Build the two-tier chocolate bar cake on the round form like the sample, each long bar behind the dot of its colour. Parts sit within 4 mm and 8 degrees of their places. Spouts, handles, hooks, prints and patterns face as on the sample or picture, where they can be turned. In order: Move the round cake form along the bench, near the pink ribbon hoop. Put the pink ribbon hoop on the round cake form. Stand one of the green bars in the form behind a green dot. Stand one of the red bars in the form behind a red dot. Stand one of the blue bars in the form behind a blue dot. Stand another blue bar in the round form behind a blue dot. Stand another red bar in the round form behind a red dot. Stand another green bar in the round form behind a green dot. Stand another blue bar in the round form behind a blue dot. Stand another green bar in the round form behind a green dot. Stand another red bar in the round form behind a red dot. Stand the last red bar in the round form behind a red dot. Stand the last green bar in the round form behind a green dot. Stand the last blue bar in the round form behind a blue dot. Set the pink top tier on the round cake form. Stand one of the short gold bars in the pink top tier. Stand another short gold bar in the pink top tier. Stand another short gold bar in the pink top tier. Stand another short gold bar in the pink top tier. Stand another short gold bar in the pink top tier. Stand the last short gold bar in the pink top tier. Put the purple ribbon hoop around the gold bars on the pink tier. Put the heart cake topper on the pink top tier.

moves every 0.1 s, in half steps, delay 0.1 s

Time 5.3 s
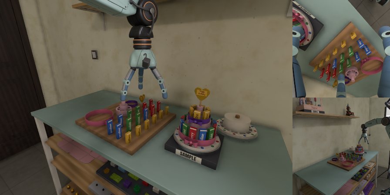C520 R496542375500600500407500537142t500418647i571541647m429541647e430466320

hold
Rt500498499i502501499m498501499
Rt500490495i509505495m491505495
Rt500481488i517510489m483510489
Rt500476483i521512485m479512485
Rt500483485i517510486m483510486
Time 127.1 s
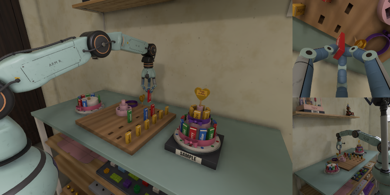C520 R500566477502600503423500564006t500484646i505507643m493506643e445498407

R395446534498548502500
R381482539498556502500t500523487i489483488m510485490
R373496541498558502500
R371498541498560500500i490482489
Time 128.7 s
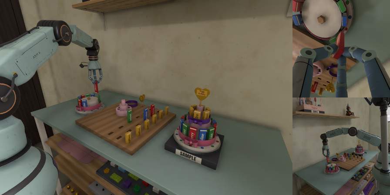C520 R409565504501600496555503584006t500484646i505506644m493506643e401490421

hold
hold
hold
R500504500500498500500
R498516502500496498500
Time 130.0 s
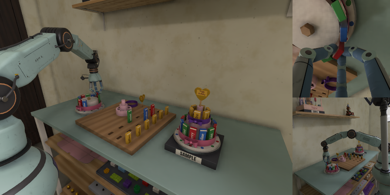C520 R408586505504600496552501585006t500484646i506506644m493505643e400497424

R500506500
Rt500526484
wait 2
Rt500514493i496493496m504494497
Rt500499500i499500500m501500500
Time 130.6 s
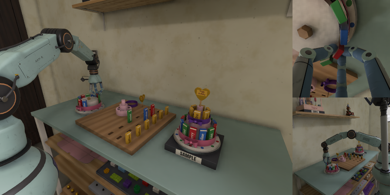C520 R408588505504600497552501585006t500484646i506506644m493505643e400498425

Rt500498500i502501500m498501500
Rt500496500i504501500m496501500
Rt500494500i510504501m492503501
Rt500494500i513505502m490504502
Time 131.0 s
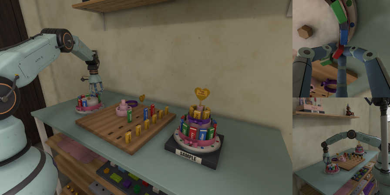C520 R408588505504600497552501585012t500480647i507507644m491507644e400498425

Rt500498500i509504502m492504502
Rt500501500
R500494500i502500501m497501501
R500484500
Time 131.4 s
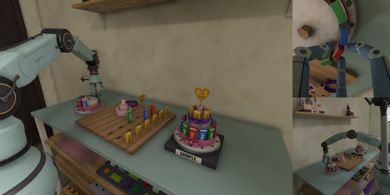C520 R408588505504600497552501585029t500476647i518511646m482511646e400498425

R506470498500496500500t500498500i503501501m497501501
R518454492500492500500t500498500i502501500
R538456479500486502500i502501500
R559472467498476502500
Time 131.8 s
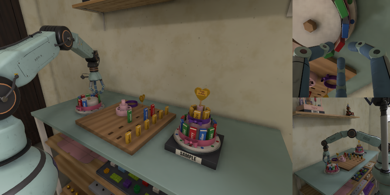C520 R410582504504600497550501587032t500475647i521512647m479512646e401494423

R581490454498464502500
R601496446500456502500
R615498437500452502500
R619500435498450502500
